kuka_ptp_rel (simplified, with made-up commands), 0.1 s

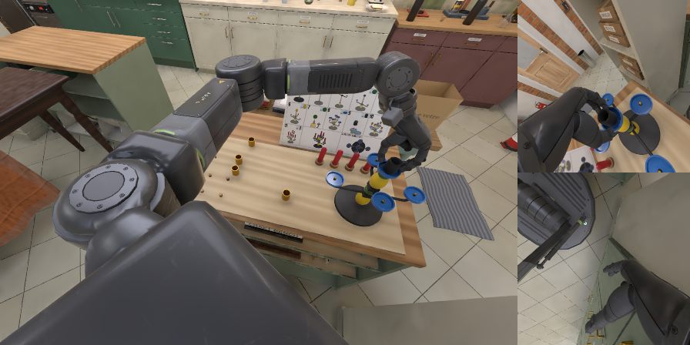R joints -32 11 1 117 0 -108 0, 38 -296 735, -86 -17 -48, 50 -9 -86, 96, tips 15 -12 123, 24 105 124, 6 106 125, -10 40 66, -21 39 60. L joints 87 28 -81 83 97 -62 -19, 515 24 1074, -1 2 -100, -31 95 2, 35, tips 15 -24 124, 24 -75 126, 6 -73 125, -10 -43 56, -22 -42 51. Torso joints 372. Base. Head 44 53. Camera 45 51 1455, 43 42 -80, 69 -72 0

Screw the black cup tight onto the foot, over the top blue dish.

L: PTP_REL {A1 1.22, A2 0.27, A3 -1.73, A4 3.22, A5 -6.79, A6 0.01, A7 13.91}
L: GRIP(34.9)
